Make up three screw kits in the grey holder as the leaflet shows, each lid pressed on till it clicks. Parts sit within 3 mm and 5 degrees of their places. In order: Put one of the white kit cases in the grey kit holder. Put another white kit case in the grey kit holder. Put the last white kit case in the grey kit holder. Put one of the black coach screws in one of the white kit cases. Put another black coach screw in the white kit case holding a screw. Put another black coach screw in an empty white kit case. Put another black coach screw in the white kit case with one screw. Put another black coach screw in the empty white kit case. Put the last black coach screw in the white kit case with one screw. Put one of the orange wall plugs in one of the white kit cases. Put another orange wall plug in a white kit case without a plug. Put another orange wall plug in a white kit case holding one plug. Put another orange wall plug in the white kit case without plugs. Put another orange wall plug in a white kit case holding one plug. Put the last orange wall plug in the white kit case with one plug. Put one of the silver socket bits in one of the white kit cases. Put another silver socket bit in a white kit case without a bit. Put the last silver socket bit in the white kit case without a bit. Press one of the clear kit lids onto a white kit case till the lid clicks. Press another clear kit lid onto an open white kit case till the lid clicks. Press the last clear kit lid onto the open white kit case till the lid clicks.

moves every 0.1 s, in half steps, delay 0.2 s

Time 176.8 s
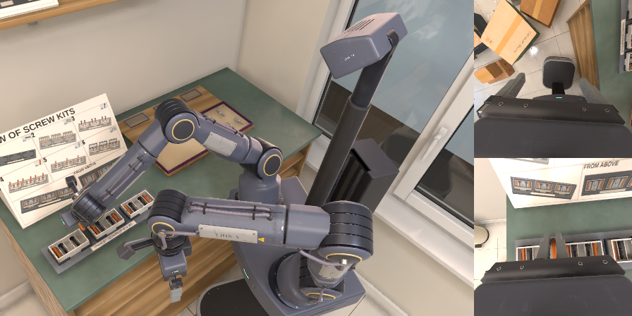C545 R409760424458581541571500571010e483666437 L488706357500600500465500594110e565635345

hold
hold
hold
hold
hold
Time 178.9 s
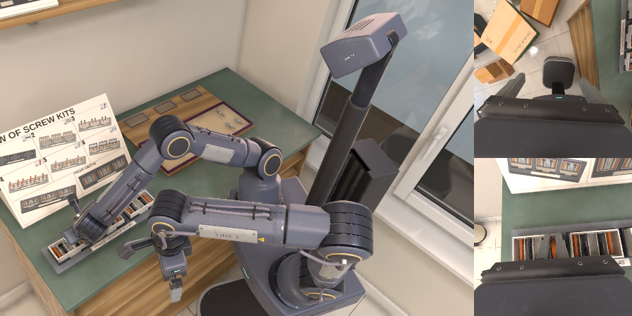C545 R409771421459581542571499571010e481671433 L488706357500600500465500594110e565635345

hold
hold
R502486503
R506474508500500500504
R517470525497500500500
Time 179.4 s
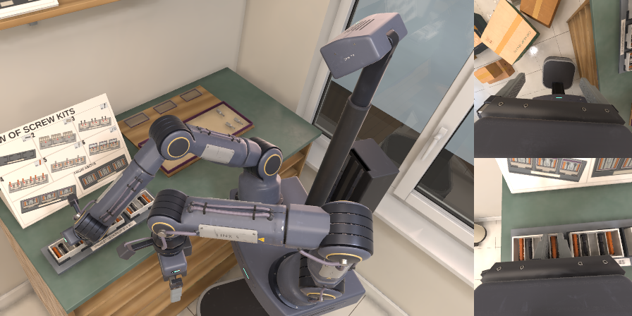C545 R410770421459581542571499571017e481671433 L488706357500600500465500594110e565635345

R531474547496500498500e512458541
R546482571496502495500
R554490585495502494500
R557494592492502493500
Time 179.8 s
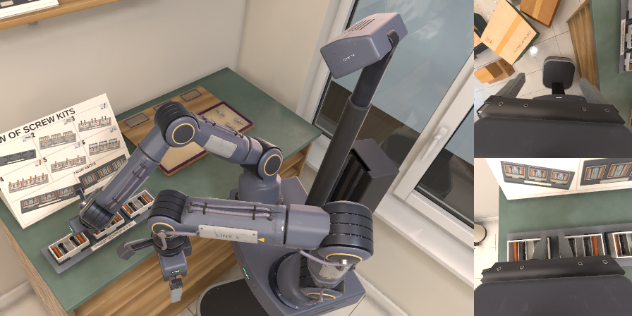C545 R414765428460582540571500571021e483665438 L488706357500600500465500594110e565635345

R559498591492502493500
R559500591494502492500
R559500591494502492500
R558498590492502493500
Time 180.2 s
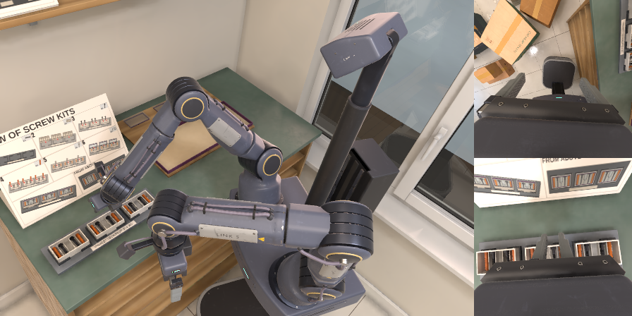C545 R426764448464586537572500570021e489654451 L488706357500600500465500594110e564635345

R560500593492502493500
R558500590494502492500e529478566
R556500588494502492500
R558500590492502493500
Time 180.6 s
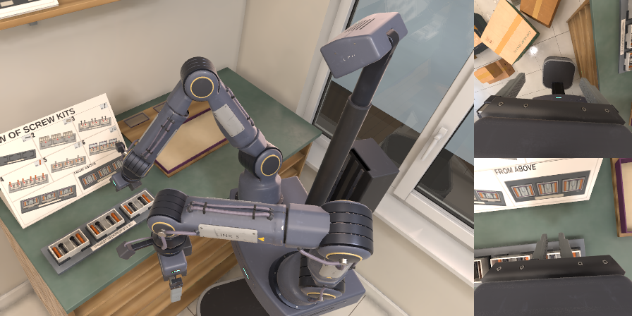C545 R440764470470590532572500569021e497646468 L488706357500600500465500594110e564635345

R560500590492502493500
R559498588495502494500
R556498588495502494500
R559500591492502493500
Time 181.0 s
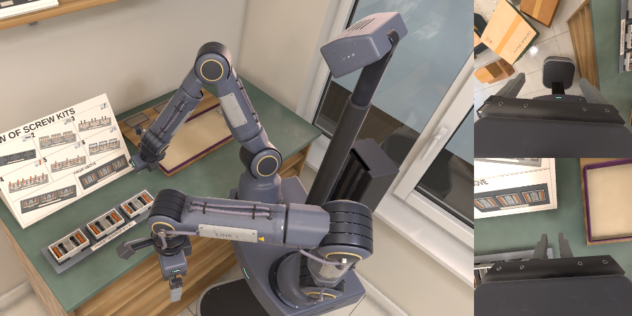C545 R452765489474593528573500568021e505642480 L488706357500600500465500594110e564635345

R559500591492502493500
R560500590494500492500
R558498587495500494500
R558498590493502495500
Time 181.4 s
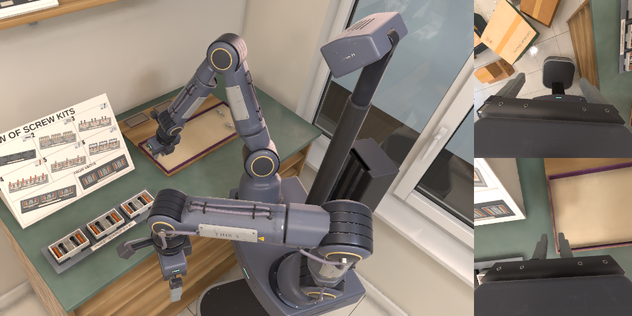C545 R462765507479595523574500567021e512641488 L488706357500600500465500594110e564635345

R558498590492502493500
R559498588492500493500
R560498590494500492500
R559500591495500494500
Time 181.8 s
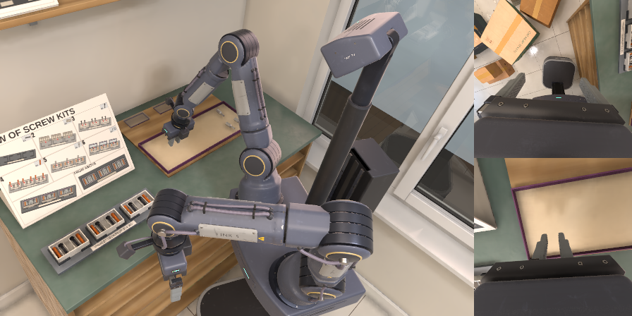C545 R474765526484597518575500566021e520641497 L488706357500600500465500594110e564635345

R559500591493502495500
R560498590492502493500
R560498585492500493500
R559500588493500495500
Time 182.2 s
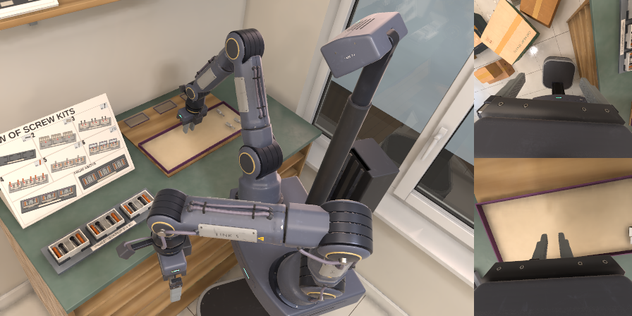C545 R486765546488598513576500565021e524643504 L488706357500600500465500594110e564635345

R559500588495502494500
R560498590494502492500
R559498588492500493500
R558502587493502495500e514540550
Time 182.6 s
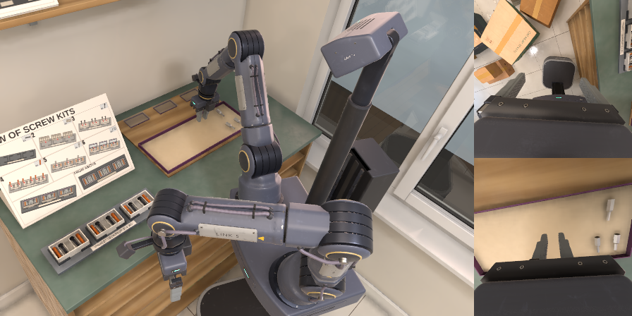C545 R498765566493599508576500565021e526648512 L488706357500600500465500594110e564635345

R559504588495502494500e516546553
R558510584495502494500
R551516574493502495500
R534522550
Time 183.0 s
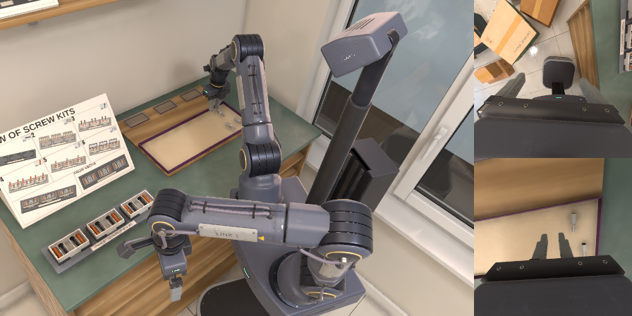C545 R511766585498600503577500564021e529657523 L488706357500600500465500594110e564635345

R519522528499500498500
R509512511
hold
hold
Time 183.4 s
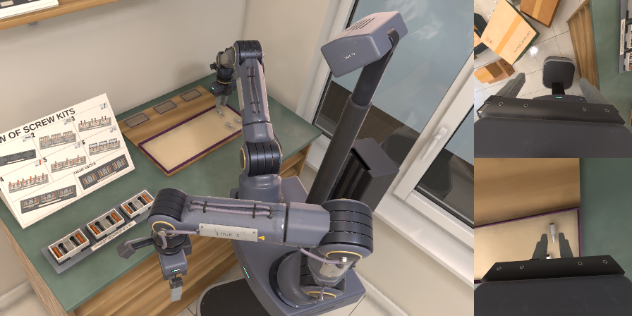C545 R517771595500600499577500564021e530666532 L488706357500600500465500594110e564635345

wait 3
R500498497
hold
R500498497
hold
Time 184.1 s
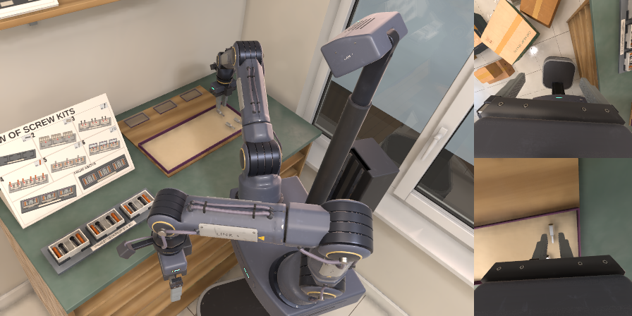C545 R517771595500600500577500564021e530667532 L488706357500600500465500594110e564635345

hold
hold
R502510499
R499520498
R499526498500498500500
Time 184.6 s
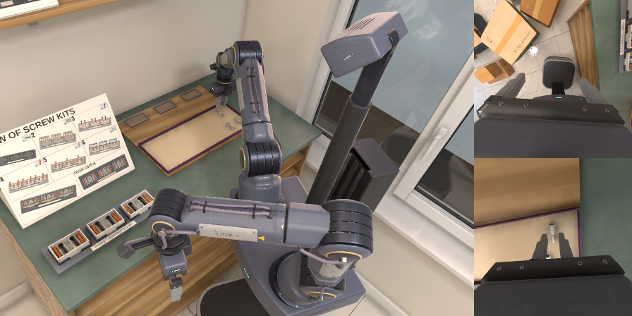C545 R517771594500600500577500564021e530667532 L488706357500600500465500594110e564635345

R502528499
R502526499
R502520499
R502510499
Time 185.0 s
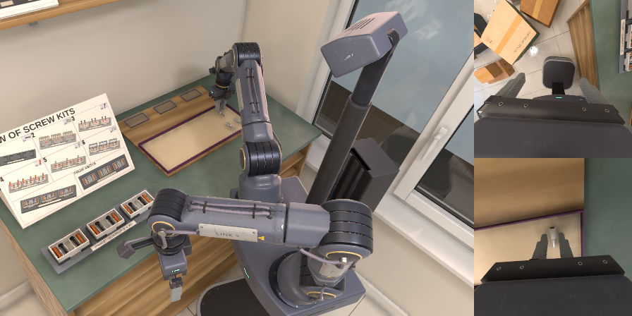C545 R516777594500600500576500565021e529671534 L488706357500600500465500594110e564635345

hold
hold
R502498499500500500497
hold
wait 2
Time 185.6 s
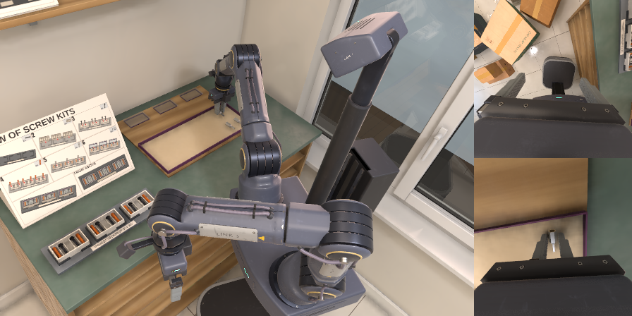C545 R516779594500600500576500565021e529671535 L488706357500600500465500594110e564635345

R503498498500500500497
hold
R502498499500500500497
hold
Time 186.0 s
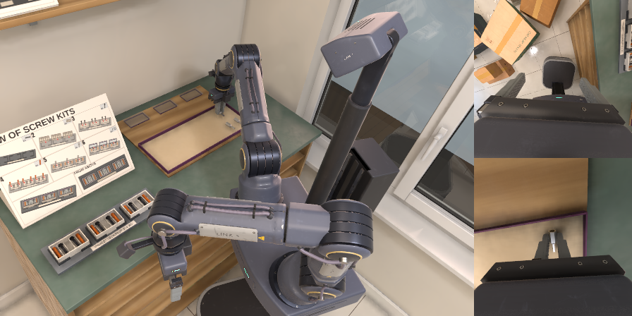C545 R516779594500600500576500565015e529671535 L488706357500600500465500594110e564635345

hold
hold
R502482499
R502464496
R496446485
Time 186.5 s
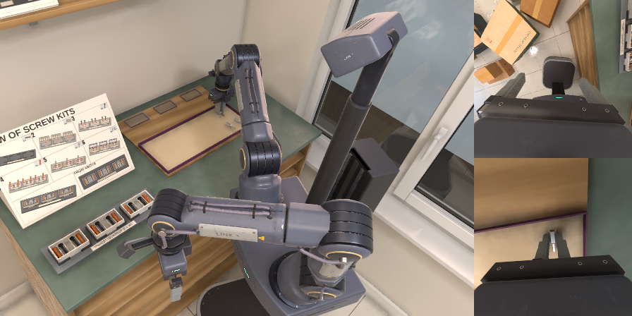C545 R516778594500600500576500565014e529671534 L488706357500600500465500594110e564635345

R488438469
R473448440
R460462414500498500500
R453478402
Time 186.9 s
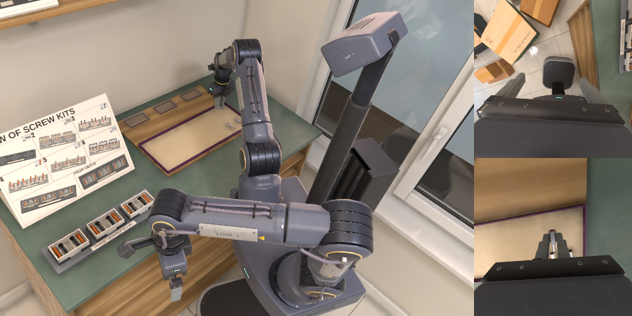C545 R514768590500600500576500564014e529664530 L488706357500600500465500594110e564635345

R450488397500498500500
R450496397500498500500
R453498397
R453498397498498501500
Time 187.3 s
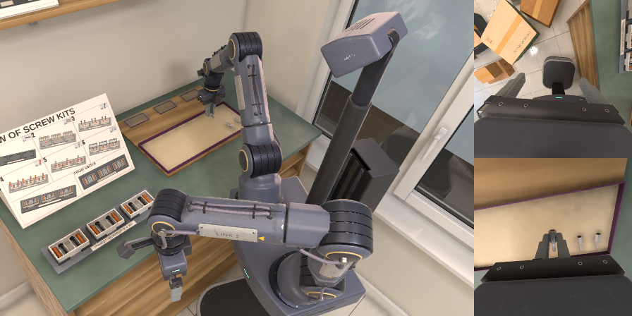C545 R503764569500600500575499566014e526652518 L488706357500600500465500594110e564635345

R453496397
R451498396500498500500
R453498397500498500500
R451498396
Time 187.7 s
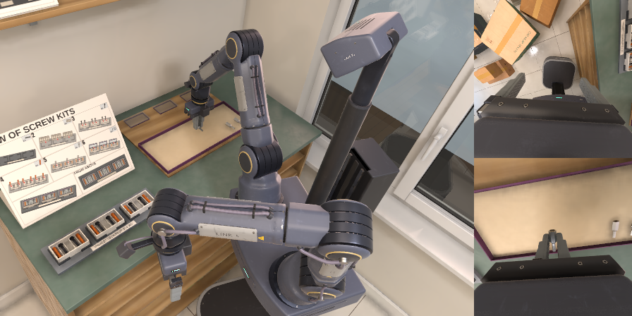C545 R493764546500600500575500566014e525646508 L488706357500600500465500594110e564635345

R454498399498498501500
R453498397
R451498399500498500500
R451498396500498500500e483502491
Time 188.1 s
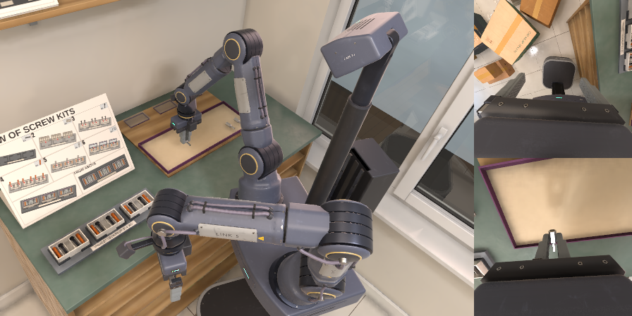C545 R482764524500600500574500568014e523642502 L488706357500600500465500594110e564635345

R453498397
R453498397498498501500
R453498397
R451500396500498500500
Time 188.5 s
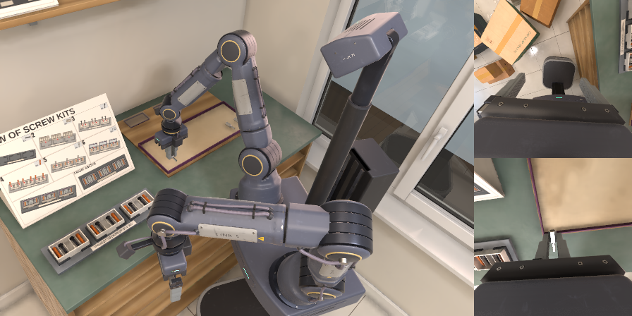C545 R470764499500600500573500569014e517643499 L488706357500600500465500594110e564635345

R451500396500498500500
R451500396498498501500
R453502397498498501500
R453508402
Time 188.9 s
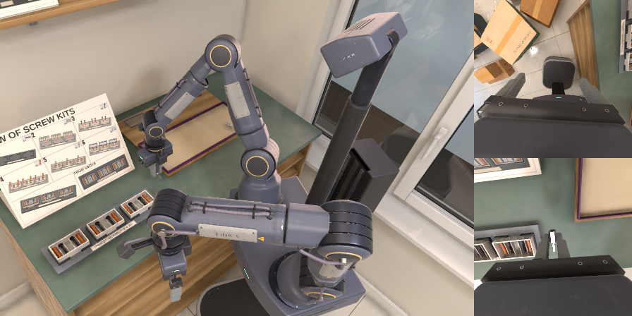C545 R461764480500600501572499570014e509645495 L488706357500600500465500594110e564635345

R458512411500498500500
R471516437
R486518466
R494512487
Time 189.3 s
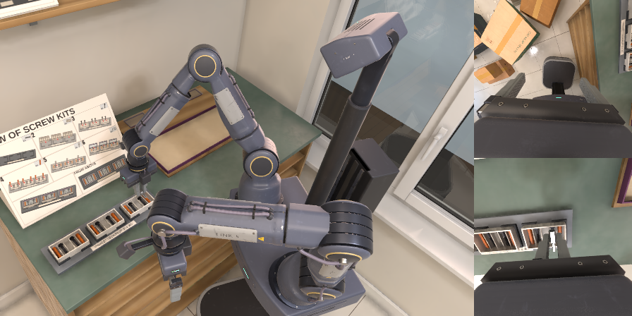C545 R451767459501600500571499571014e497650487 L488706357500600500465500594110e564635345

hold
hold
R503498500
hold
hold
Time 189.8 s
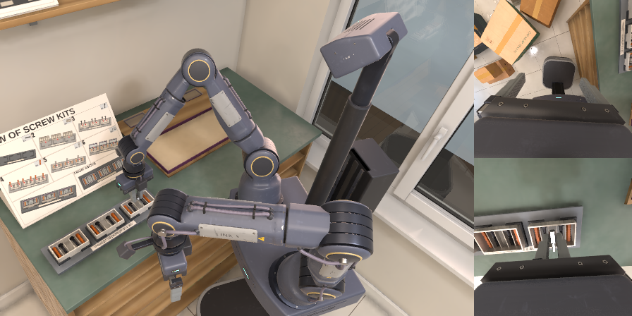C545 R449769456500600500571499571014e493652485 L488706357500600500465500594110e564635345

R503498500
R504498502
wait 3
R502502499
R499504498498498501500
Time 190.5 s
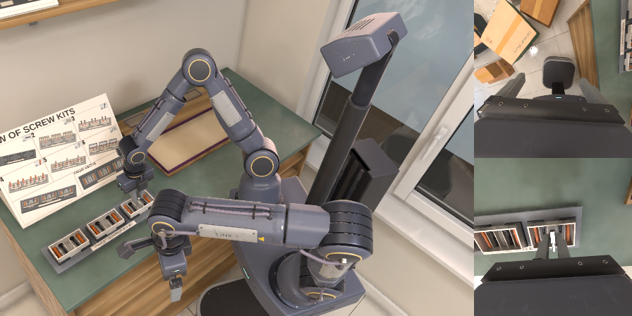C545 R450769457500600500571500571014e493652485 L488706357500600500465500594110e564635345

R499504498
R500504500
R503510500
R503518500
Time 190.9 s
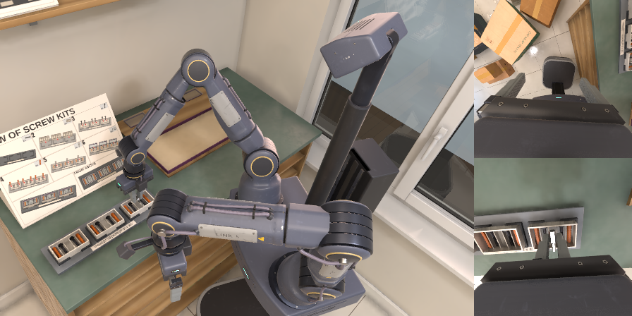C545 R449770456500600499570500571014e493652485 L488706357500600500465500594110e564635345

R503522500
R502520499500500500507
R502512499
hold
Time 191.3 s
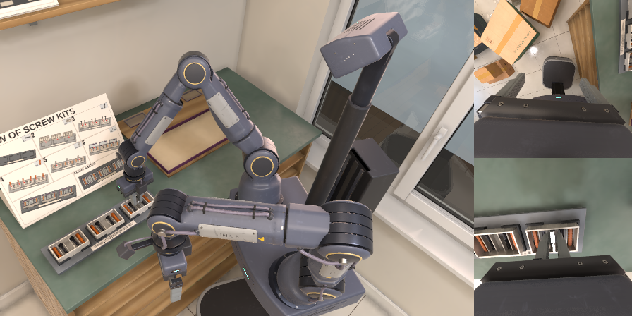C545 R449775457500600500570500571014e490655484 L488706357500600500465500594110e564635345

R503498500501500502500
hold
hold
hold
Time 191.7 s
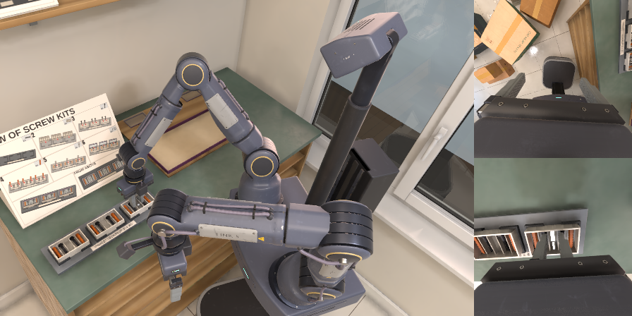C545 R449775456500600500570500571021e490655484 L488706357500600500465500594110e564635345

hold
R502482499e507496509
R504468502
R514462517
R527462535
